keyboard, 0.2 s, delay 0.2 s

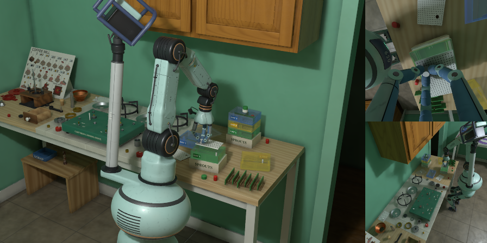R 92 975 1981, -9 99 -5, 96 10 27, 8, tips 0 -12 146, 11 6 146, -10 5 146. Base. Camera 1116, 0 41 91, 100 0 0

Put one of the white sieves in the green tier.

> f1 x8
